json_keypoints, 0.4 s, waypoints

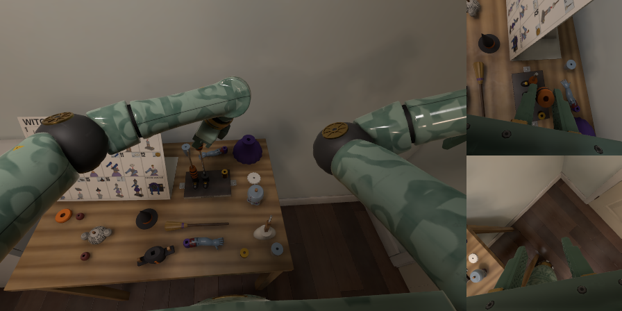R 354 -477 374, 28 -18 -94, -51 -86 1, 52. L 530 73 236, 21 46 -86, 94 -34 5, 23. Base. Head -3 52. Camera 124 -5 680, 61 -4 -79, -6 -100 0
{"right": {"points": [319.9, -455.1, 487.0, 372.2, -445.5, 373.6, 335.7, -507.6, 374.4]}, "left": {"points": [504.7, 17.5, 339.7, 550.6, 65.8, 237.5, 509.9, 80.4, 235.3]}, "base": [0.0, 0.0, 0.000], "head": [-0.057, 0.908]}

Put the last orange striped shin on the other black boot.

{"right": {"points": [319.5, -455.0, 487.0, 371.9, -445.4, 373.6, 335.4, -507.5, 374.4]}, "left": {"points": [505.5, 21.2, 329.2, 540.4, 73.4, 226.5, 521.6, 80.2, 225.5]}}
